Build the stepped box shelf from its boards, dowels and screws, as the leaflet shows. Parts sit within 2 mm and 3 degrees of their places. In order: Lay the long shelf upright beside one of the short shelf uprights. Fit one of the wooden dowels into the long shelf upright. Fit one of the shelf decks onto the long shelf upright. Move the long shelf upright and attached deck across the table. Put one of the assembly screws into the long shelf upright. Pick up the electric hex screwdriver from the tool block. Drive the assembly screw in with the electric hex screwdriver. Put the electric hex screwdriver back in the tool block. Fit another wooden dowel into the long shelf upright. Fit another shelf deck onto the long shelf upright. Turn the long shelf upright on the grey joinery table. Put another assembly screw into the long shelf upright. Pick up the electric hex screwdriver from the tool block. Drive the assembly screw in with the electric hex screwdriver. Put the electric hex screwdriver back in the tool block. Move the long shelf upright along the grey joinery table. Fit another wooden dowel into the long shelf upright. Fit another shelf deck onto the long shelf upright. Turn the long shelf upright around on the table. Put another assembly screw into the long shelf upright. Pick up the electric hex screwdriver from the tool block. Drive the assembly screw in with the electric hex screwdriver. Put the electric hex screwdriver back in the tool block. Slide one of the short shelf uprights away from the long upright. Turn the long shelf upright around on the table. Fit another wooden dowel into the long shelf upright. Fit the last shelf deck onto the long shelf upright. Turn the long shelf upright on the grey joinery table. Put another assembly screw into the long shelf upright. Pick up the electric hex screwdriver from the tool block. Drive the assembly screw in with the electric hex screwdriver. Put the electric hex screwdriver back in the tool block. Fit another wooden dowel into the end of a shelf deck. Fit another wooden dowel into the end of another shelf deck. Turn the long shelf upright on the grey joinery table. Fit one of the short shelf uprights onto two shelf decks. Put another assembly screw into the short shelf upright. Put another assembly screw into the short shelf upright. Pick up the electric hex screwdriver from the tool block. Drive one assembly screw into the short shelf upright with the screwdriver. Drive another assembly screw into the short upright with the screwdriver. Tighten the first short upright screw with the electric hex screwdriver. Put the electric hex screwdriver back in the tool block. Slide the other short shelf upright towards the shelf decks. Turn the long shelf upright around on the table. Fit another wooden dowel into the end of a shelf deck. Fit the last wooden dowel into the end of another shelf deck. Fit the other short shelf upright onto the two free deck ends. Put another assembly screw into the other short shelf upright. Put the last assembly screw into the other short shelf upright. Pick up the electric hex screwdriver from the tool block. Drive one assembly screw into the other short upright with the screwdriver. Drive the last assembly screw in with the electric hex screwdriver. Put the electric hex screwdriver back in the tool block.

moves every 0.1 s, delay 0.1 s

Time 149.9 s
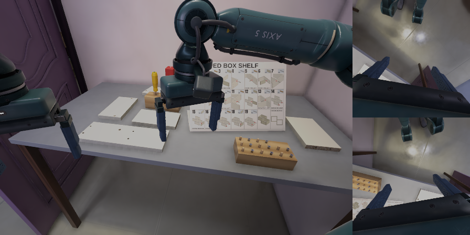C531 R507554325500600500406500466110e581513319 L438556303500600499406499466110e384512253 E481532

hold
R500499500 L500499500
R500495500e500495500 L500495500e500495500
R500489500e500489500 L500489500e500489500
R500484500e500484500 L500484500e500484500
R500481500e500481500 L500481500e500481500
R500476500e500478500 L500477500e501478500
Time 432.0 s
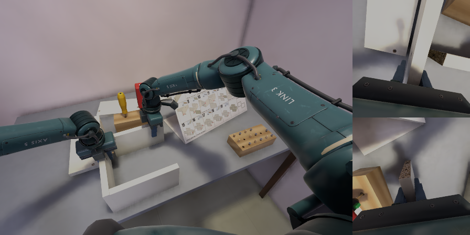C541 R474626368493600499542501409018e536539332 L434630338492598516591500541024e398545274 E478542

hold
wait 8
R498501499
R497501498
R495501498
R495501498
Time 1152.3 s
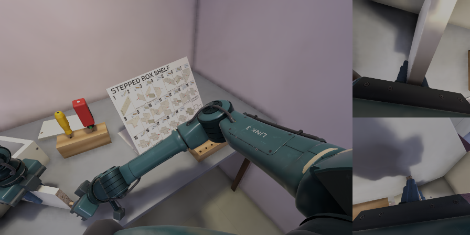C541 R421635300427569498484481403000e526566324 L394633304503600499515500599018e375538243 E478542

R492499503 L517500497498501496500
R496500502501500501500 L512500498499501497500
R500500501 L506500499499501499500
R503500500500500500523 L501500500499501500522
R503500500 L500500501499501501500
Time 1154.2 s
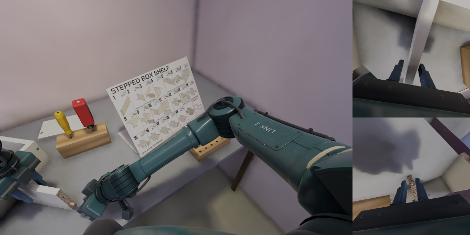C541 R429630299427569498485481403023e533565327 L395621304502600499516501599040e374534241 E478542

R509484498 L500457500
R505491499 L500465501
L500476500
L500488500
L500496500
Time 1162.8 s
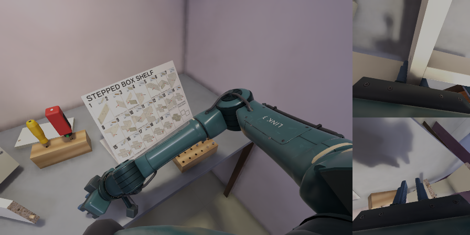C541 R433625298427569498485481403023e538561329 L346620289500600498599500483018e370538224 E478542

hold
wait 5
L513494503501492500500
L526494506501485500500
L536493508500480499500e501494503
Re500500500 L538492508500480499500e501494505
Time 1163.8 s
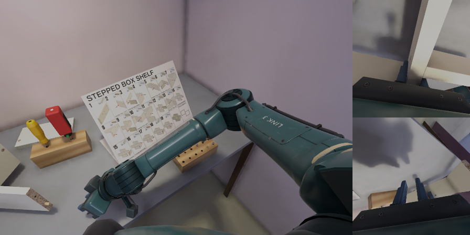C541 R433625298427569498485481403023e538561329 L353621291499600499600501500018e369538223 E478542

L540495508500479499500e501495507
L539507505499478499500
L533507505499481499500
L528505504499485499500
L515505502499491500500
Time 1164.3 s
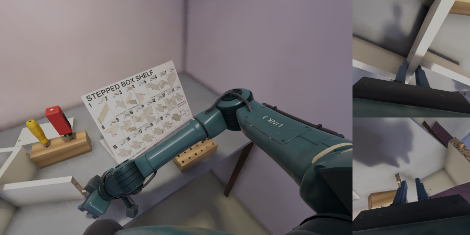C541 R432625298427569498485481403023e537561329 L370619295500600499594501533021e369535226 E478542

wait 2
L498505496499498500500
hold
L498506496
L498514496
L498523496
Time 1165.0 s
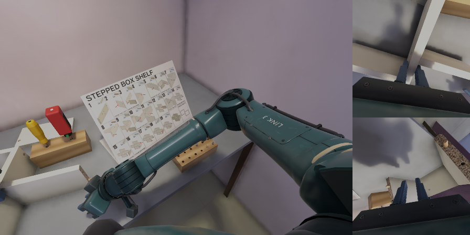C541 R432625298427569498485481403023e537561329 L374619297500600500592500539019e370535228 E478542

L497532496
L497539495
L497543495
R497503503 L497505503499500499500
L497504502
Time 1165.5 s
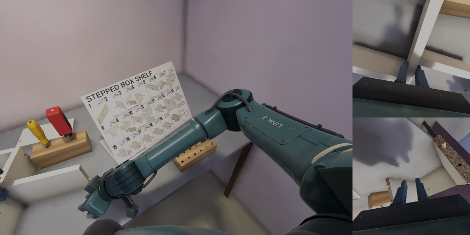C541 R432625299427568498485481403023e536562330 L373619298499600501593500538019e369536229 E478542

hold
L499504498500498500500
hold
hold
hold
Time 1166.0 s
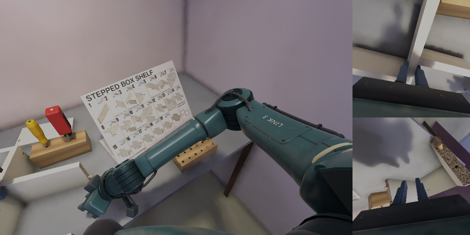C541 R432625298427569498485481403023e537561329 L374619298500600500593500536018e370536229 E478542

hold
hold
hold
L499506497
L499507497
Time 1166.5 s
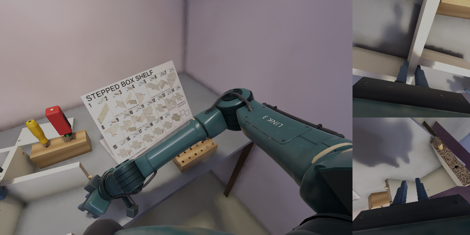C541 R432625298427569498485481403023e537561329 L374619298500600500593500536018e370536229 E478542

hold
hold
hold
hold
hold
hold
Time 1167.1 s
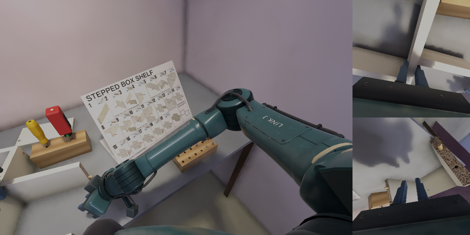C541 R432625298427569498485481403023e537561329 L374619298500600500593500536018e370536229 E478542

hold
L499506497500498500522
L499505497
hold
L500501499
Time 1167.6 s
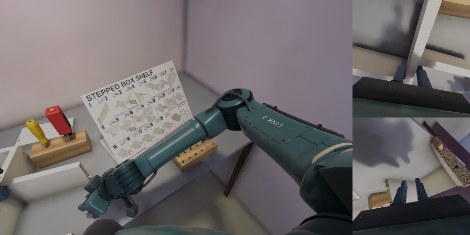C541 R432625298427569498485481403023e537561329 L374620298500600500593500537032e370536228 E478542

hold
L500498500
L499487500
L500475500
L500471499
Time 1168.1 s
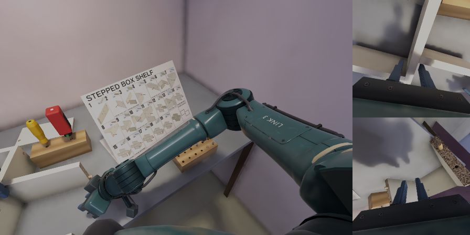C541 R432625298427569498485481403023e537561329 L374616297500600501593500538040e370535228 E478542

L500475500
L500485500
hold
hold
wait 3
L499502500
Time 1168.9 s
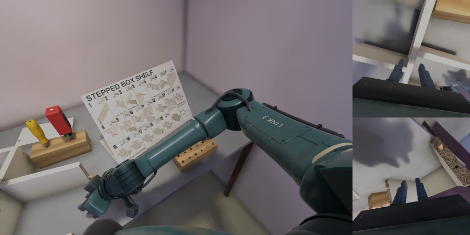C541 R432625298427569498485481403023e537561329 L374608297500600501593500538040e369532225 E478542

hold
hold
hold
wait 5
R500486493 L495488494501500500500
R500471485 L490476487502501501500
